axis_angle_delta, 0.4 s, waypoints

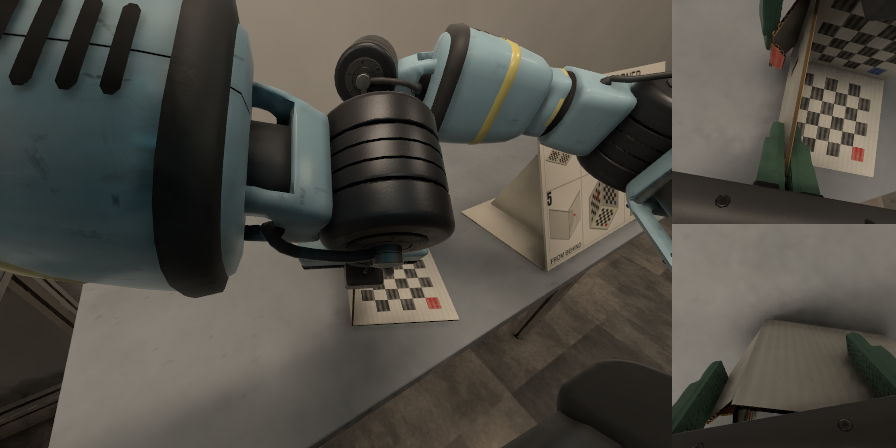R 548 -209 93, -1 0 -100, 3 -100 0, 110. L 441 -145 114, 47 -18 -86, -34 -94 1, 2. Base. Camera 232 -33 375, 70 -30 -65, -39 -92 0

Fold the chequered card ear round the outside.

right position: -0.6 -0.9 -0.1; rotation: -0.01 -0.05 1.00 2.7
left position: 0.3 0.2 -1.0; rotation: 0.90 0.23 0.37 1.4; gripper: 0.0
